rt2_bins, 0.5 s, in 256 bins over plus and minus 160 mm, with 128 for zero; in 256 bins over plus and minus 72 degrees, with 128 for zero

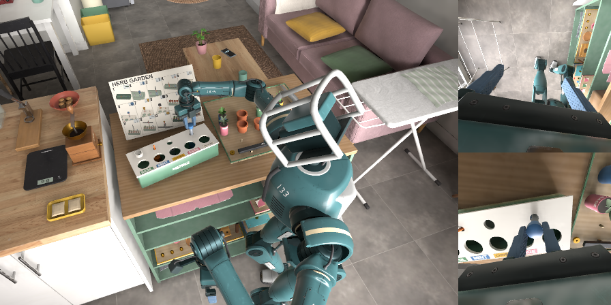R 427 -520 157, 0 0 -100, -86 -51 0, 29. L 340 250 295, 0 0 -100, 0 -100 0, 110. Base. Camera 300 579 1174, -3 -66 -75, -100 7 -2

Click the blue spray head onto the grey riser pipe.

0 128 128 112 128 128 128 255 128 128 128 128 128 128 0 128 128 128
